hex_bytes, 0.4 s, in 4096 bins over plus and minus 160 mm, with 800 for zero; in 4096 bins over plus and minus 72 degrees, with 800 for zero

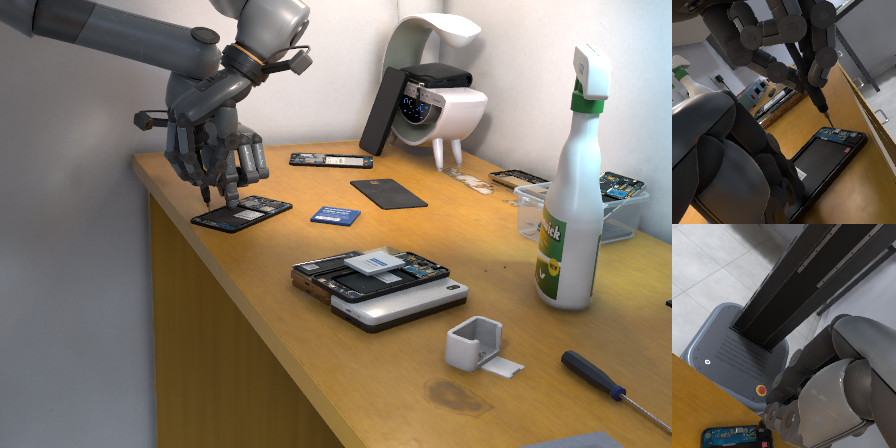R -157 306 1066, 0 100 1, -90 1 -44, 0, tips 20 40 122, 24 51 123, 6 56 125, -14 43 56. L -122 361 1131, 26 88 -39, -48 47 74, 0, tips 23 -44 81, 23 -39 120, 6 -44 75, -13 -40 67. Base. Camera 377, 1 32 95, 100 -4 0

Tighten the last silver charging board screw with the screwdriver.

8297B88128027FE282FFF80E8507D87F37D97F28007CE7DA800800800800800800800800800FFF8008008008017F3802800800800800800800800800800
